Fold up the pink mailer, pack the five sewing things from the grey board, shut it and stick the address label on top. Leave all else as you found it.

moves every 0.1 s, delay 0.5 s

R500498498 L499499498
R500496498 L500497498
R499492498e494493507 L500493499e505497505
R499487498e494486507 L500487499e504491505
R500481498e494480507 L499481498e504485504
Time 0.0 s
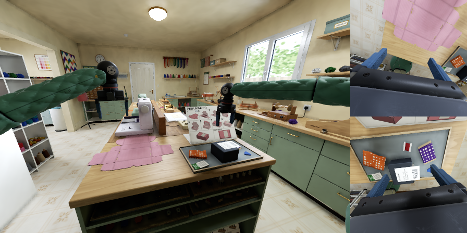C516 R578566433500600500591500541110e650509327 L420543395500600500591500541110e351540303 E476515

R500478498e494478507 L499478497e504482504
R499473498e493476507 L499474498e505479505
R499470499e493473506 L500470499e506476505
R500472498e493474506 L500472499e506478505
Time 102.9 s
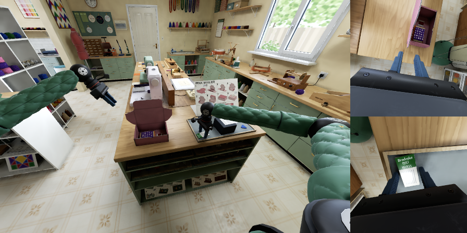C537 R547656400500600500461500592054e655585335 L405595406549587507520496402030e327576289 E486536

hold
R499494499
R499474499
R499453499
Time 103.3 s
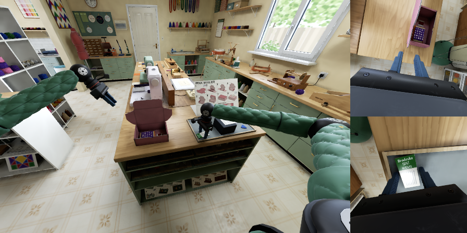C537 R547656400500600500461500592045e655585335 L405595406549587507520497402030e327576289 E486536

R499446499e499483506
R497452499
R492465500
R487479501
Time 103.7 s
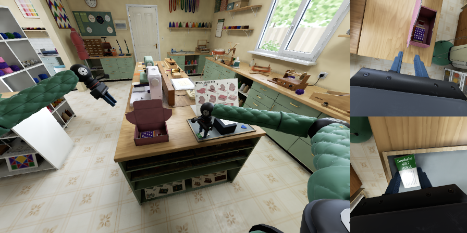C537 R547654400500600500461500592044e655585335 L405595406549587507520496402030e327576289 E486536

R477487503
R470491504
R477494502
R491497500
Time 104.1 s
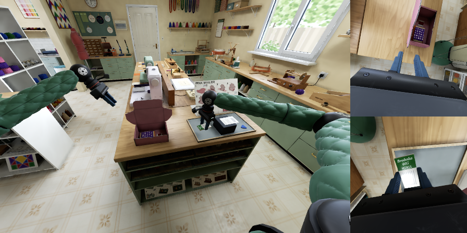C537 R546634400500600500461500592044e656578335 L405595406549587507520497402030e327576290 E486536

R500498499501500500500
hold
hold
hold
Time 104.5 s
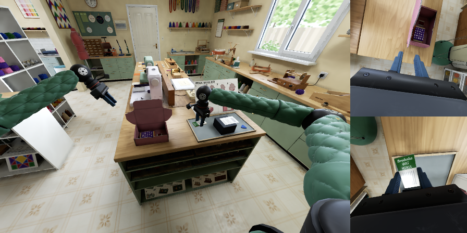C537 R537630401500600499461500592044e650579341 L405595406549587507520496402030e327576289 E486536

R499499499
R499499499
R499499499
R499499499
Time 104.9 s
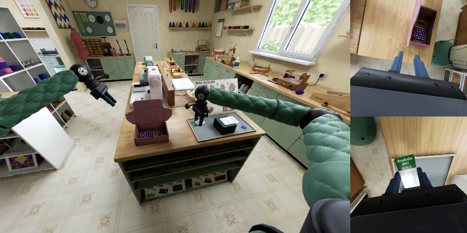C537 R536629402500600500461500592044e648579343 L405595406549587507520497402030e327576289 E486536

hold
hold
R473496503500502500500
R446493506500504500500e453508538
R432493505500504500500e443508543
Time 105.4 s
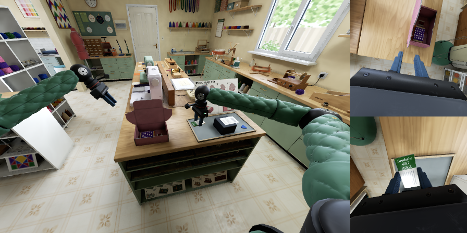C537 R536630402500600500461500592044e648579343 L405595406549587507520496402030e327576289 E486536

R432494501500504500500e444508538
R433496495500505500500e443510534
R435497490501505500500e443510530
R435499487501504500500e442511527
R437501487500504500500e441510524
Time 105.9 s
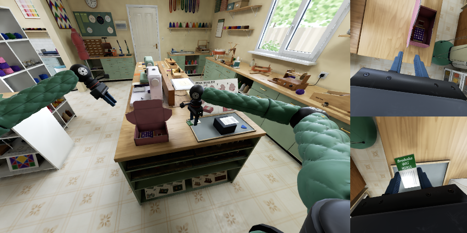C537 R525629403500600500464500593044e639581350 L405595406549587507520497402030e326576290 E486536

R437502488500505501500e440509521
R435503488500505501500e438508519
R440506489501504500500
R445509490501503500500
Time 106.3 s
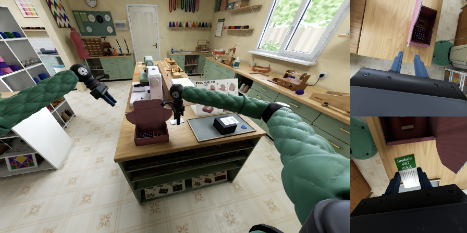C537 R497628402500600500470500596044e617583364 L405595405550587507520496402030e327576289 E486536

R460512493500502501500
R477516498
R489531500
R494544501
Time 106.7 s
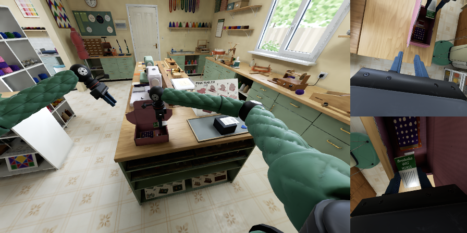C537 R467629396501600500478500597044e587586374 L405595405550587507520496402030e327576289 E486536

R498538500
R499523500
R500509499
hold
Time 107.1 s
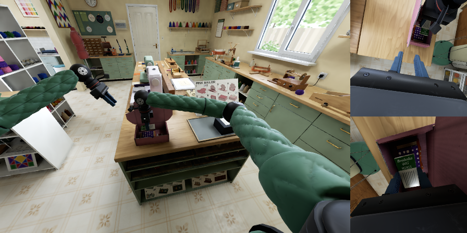C537 R452635394501600500480500598044e577590375 L406595405550587507520496402030e328576289 E486536

R502499499
hold
R502499500500500500514
R501499500500500500507
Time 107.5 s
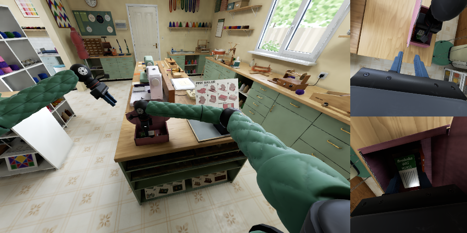C537 R450650395500600500480500598044e575598374 L406595405550587507520496402030e328576289 E486536

hold
R501499499
R501498499
R502479498e496491503
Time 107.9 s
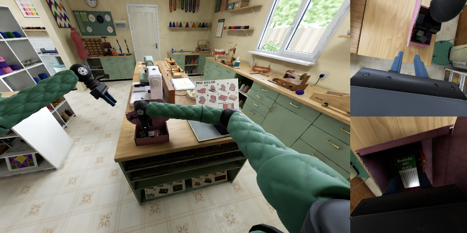C537 R450651395500600500480500598044e575598374 L406595405550587507520497402030e328576289 E486536

R502452497e496477507
R504445497
R507461497
R514477500500501500500
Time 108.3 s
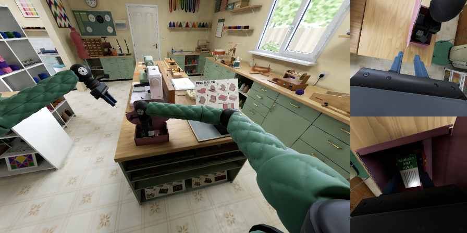C537 R450651395500600500480500598051e575598374 L406595405550587507520497402030e328576289 E486536

R522485503
R538491506500502500500
R555495508500503500500
R568496510500503500500e555497486
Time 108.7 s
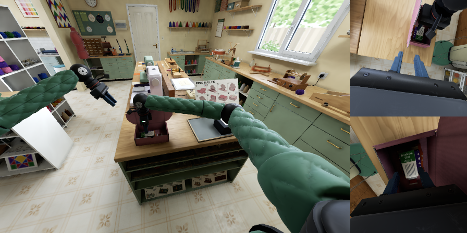C537 R451634394500600500480500598051e576589376 L406595405550587507520497402030e328576289 E486536

R570495511500503500500e556495483
R569495511500503500500e555495480
R568496511499503500500e552496478
R567497511499503499500e549494477
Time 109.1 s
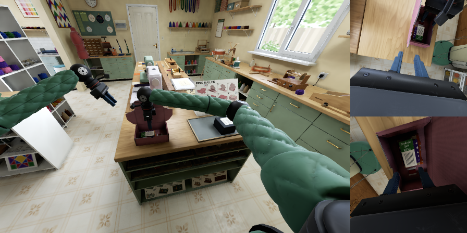C537 R463629396500600500482500598051e591587373 L406595405550587507520496402030e328576289 E486536

R569498511500503499500
R568499510500503500500
R568500510500503500500
R569501510500503500500
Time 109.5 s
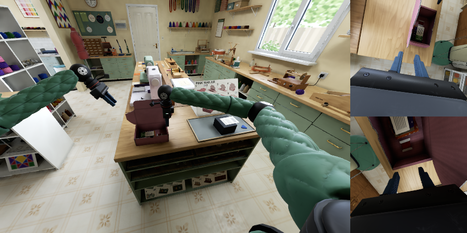C537 R491628401499600501486499599051e615584365 L405595405550587507520497402030e327576289 E486536

R568501510500503500500e537492470
R569502510500503499500e536490469
R567502510500503499500
R569502510500503499500
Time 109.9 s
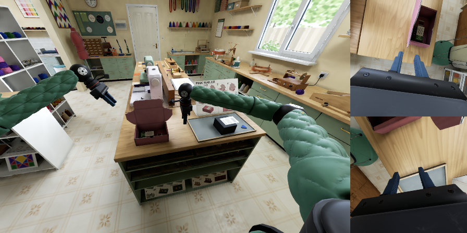C537 R516627405500600500490500600051e633582355 L405595405550587507520497402030e327576289 E486536

R569501510500503500500
R568501509500503500500
R566502509500503500500
R568502510501503499500e518491476
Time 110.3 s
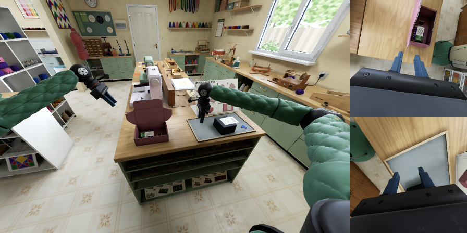C537 R548629411500600500495500600051e655577337 L405595406549587507520497402030e326576289 E486536

R566501509501503499500e515490479
R568501509500503500500
R568501510500503500503
R568502510500503499500
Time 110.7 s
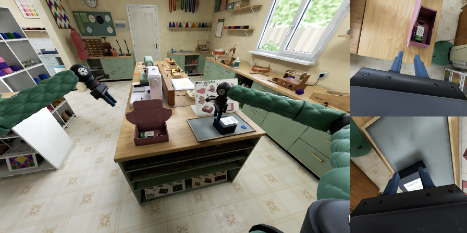C537 R578630416500600500499500600051e667574322 L405595406549587507520497402030e326576289 E486536

R566501509501503499500
R546501506
R521499502
hold
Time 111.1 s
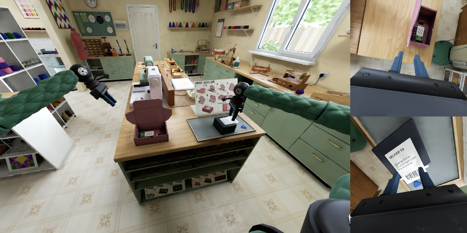C537 R603631420500600500503500600051e673570313 L405595406549587507520497402030e326576289 E486536

hold
R498498499500500500500
hold
hold
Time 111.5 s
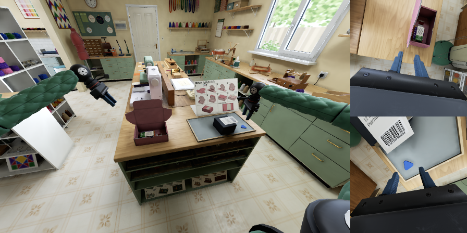C537 R629633424500600500507500600054e676568306 L405595406549587507520497402030e326576289 E486536

hold
hold
hold
hold
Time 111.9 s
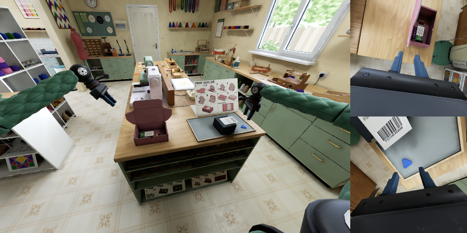C537 R629633424500600500507500600054e677568306 L405595406549587507520496402030e326576289 E486536

R499497498
R499496498
hold
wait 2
R501517498500504500500
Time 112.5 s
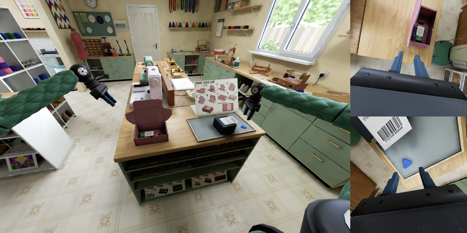C537 R629633424500600500507500600054e677568306 L405595406549587507520497402030e326576289 E486536

R503535496500508500500
R503545496500508500500
R502542497500506500500e494510510
R501532498
